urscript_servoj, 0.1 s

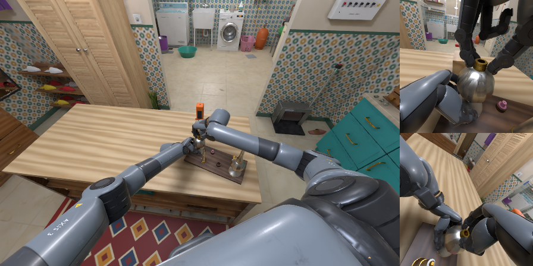R joints 19 49 -38 105 37 -53 22, 578 -206 137, 0 -1 -100, 92 40 0, 16, tips 16 30 123, 25 64 124, 6 63 123, -14 43 56. L joints 55 -2 -80 36 93 -12 27, 583 -197 28, -24 -64 -73, -95 29 6, 25, tips 20 -18 124, 26 -75 125, 6 -44 70, -13 -41 62. Torso joints 782. Base. Camera 117 -26 738, 61 -24 -75, -37 -93 0
servoj([0.3319, 0.8623, -0.6613, 1.8304, 0.6476, -0.9272, 0.3860]) # right
rq_move(211) # right
set_thumb([0.016, 0.030, 0.123]) # right
set_index([0.025, 0.064, 0.124]) # right
set_middle([0.006, 0.063, 0.123]) # right
set_ring([-0.014, 0.043, 0.056]) # right
servoj([0.9639, -0.0396, -1.4005, 0.6311, 1.6286, -0.2112, 0.4666]) # left
rq_move(188) # left
set_thumb([0.020, -0.018, 0.124]) # left
set_index([0.026, -0.075, 0.125]) # left
set_middle([0.006, -0.044, 0.070]) # left
set_ring([-0.013, -0.041, 0.062]) # left
set_torso([0.782])
set_base([0.000, 0.000, 0.0000])

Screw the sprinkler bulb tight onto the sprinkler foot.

servoj([0.4672, 0.9572, -0.7185, 1.7327, 1.1605, -0.8486, -0.2104]) # right
rq_move(212) # right
set_index([0.025, 0.063, 0.124]) # right
set_middle([0.006, 0.063, 0.124]) # right
set_ring([-0.013, 0.042, 0.057]) # right
servoj([0.9518, -0.1102, -1.2994, 0.5038, 1.6941, -0.2726, 0.2909]) # left
rq_move(228) # left
set_thumb([0.017, -0.027, 0.122]) # left
set_index([0.025, -0.067, 0.124]) # left
set_ring([-0.013, -0.041, 0.063]) # left
set_torso([0.781])
set_base([0.000, 0.000, 0.0001])
